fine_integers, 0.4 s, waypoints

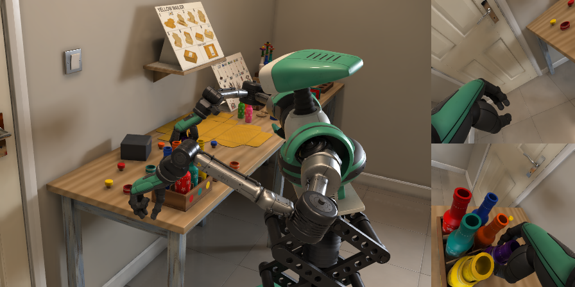R 479 -160 155, -1 4 -100, 97 26 0, 34, tips 15 21 124, 24 69 126, 6 70 125, -10 43 56, -22 42 51. L 552 379 192, 0 1 -100, -93 36 0, 13, tips 15 -33 124, 24 -61 125, 6 -61 125, -10 -40 66, -21 -40 59. Base. Camera 432 1471 822, -4 -93 -36, -100 2 5
47914,-15968,15521,-18957,-24720,-383,3363,1491,2079,12449,2419,6934,12598,625,6951,12497,-1025,4284,5603,-2203,4172,5111,55222,37867,19211,-17693,25887,36,1275,1475,-3328,12447,2360,-6113,12539,608,-6092,12522,-966,-4009,6611,-2108,-3957,5932,0,0,0

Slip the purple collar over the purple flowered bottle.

47956,-15969,15604,-18956,-24724,-387,4014,1528,1734,12458,2433,7365,12600,625,7273,12509,-932,4192,5594,-2137,4089,5135,55242,37860,19214,-17692,25887,35,1270,1476,-3256,12435,2357,-6109,12540,607,-6107,12530,-971,-4011,6585,-2128,-3959,5914,20,1,-2
